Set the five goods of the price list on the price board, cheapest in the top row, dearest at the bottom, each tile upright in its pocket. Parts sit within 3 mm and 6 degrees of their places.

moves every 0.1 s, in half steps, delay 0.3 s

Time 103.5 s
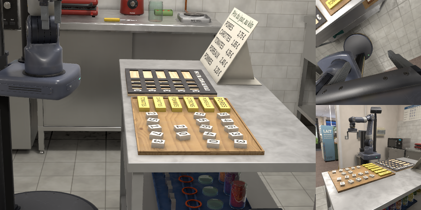C518 R415577673499600500485500401110e391501751

hold
B501497502
B504488505
B507477510
B511466516
B514456521
B517448524
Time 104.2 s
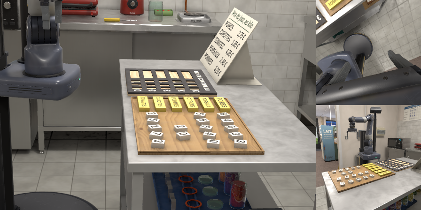C518 R418577667499600500487500401110e392501747

B519443526
B520439529
B521439529
B520441528
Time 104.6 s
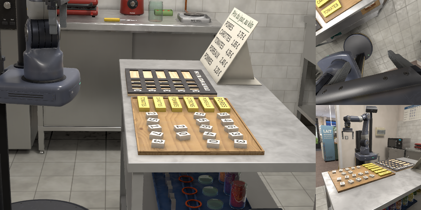C518 R428577646499600500495500400110e396501725

B519444526
B516449524
B513459520
B510469515
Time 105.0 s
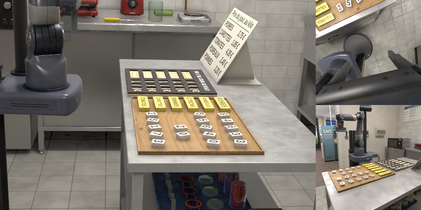C518 R440577626499600500502500400110e403501700

B507480510
B503491504
hold
hold
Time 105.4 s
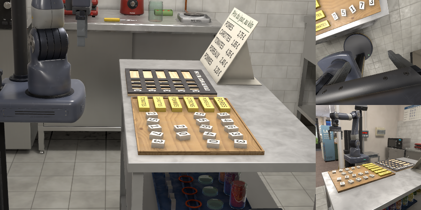C518 R449577614499600500507501400110e408501686

hold
hold
R511506504500494500460
R526512511500488500460
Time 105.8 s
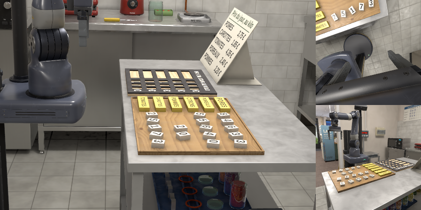C518 R449577614499600500507500400110e408501686

R545522519500482500460
R558530526500476500460
R568536536500468500460
R574540544502464499467
R574542552502462499500
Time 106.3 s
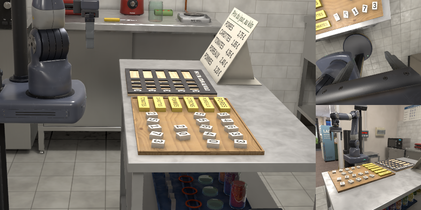C518 R458581618499600500520500402079e409500683

R574542557502462499500
R569542561500462497500
R564542564500464497500
R559542568502464499500
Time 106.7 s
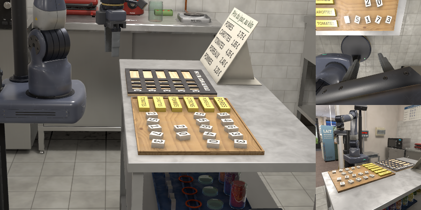C518 R472589627499600500543501410047e413500678

R559542571502462499500
R553542573502462499500
R549544578502462499500
R543544580500462497500
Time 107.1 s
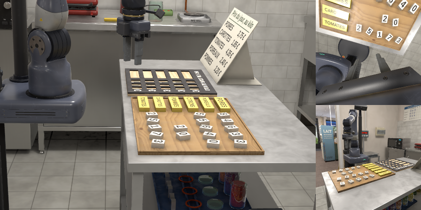C518 R485598641499600500567501426046e420501675

R539542581500464497500
R534540585502464499500
R530542585500462500500
R526544583502462499500
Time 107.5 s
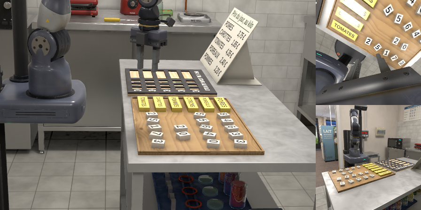C518 R497609661500600500587500450046e429502675

R520550583502462499500
R516558578502462499500
R512566569502464499500
R506570551502466499500
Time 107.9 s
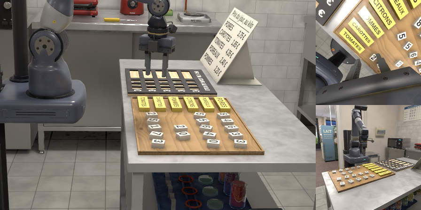C518 R502618677500600500596500473046e440505679

R503568533502472499500
R501552514502480499500
R500536503500486500500
R499518498500492500500
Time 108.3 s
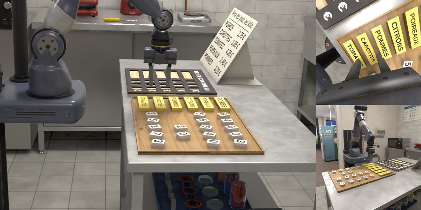C518 R505632690500600500600500500046e452510684

hold
hold
hold
hold
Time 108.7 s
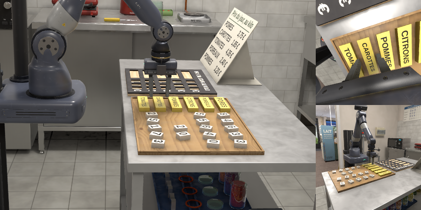C518 R505639691500600500600500509046e456512685

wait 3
R499510498
R499520498500502500500
R500526500
R500526500
R497518500
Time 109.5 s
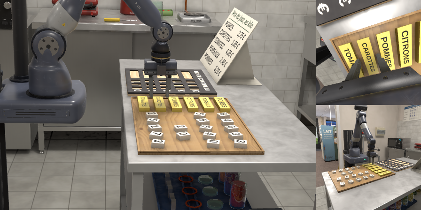C518 R505641691500600500600500508046e458513685

R497506500
hold
R499500498500500500480
hold
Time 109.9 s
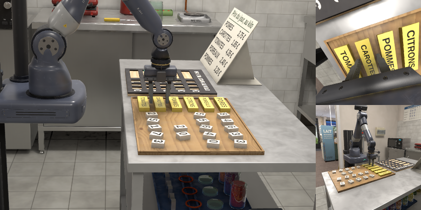C518 R505645691500600500600500508046e461514686

hold
hold
R500496500
R500484500
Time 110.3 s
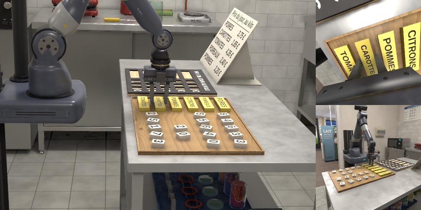C518 R505645691500600500600500508035e461515686

R501470504
R505458524
R515454549
R521464574
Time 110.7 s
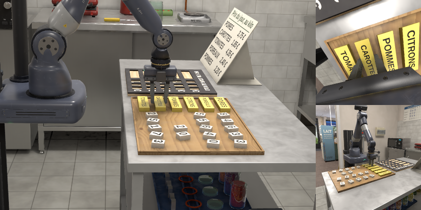C518 R505643691500600500600500508035e458513686

R526478591
R528490597
R528496597
R528500597
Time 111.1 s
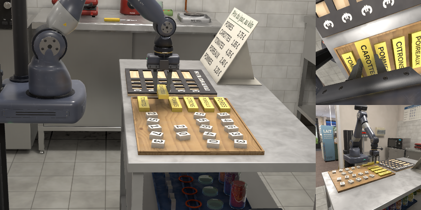C518 R509635704500600499600500508035e456512692

R529500598
R528498597
R528498599
R528498597
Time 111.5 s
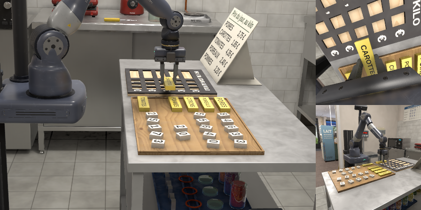C518 R515634725500600499600501508035e461518702

R529498598
R527500595
R527500595
R528498597
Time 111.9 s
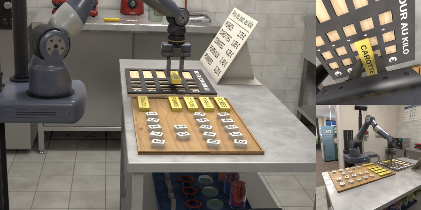C518 R522634747500600499600501508035e465526714

R530498595
R527500595
R527500595
R526504588
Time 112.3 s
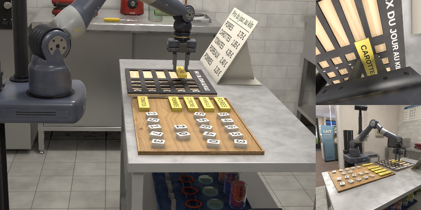C518 R529634769500600499600500508035e470538725

R522508576
R515516549
R507518525
R502510506
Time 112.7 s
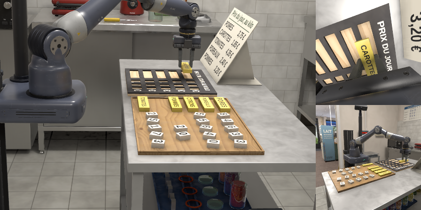C518 R535636790500600499600501508035e474557736

hold
hold
hold
hold
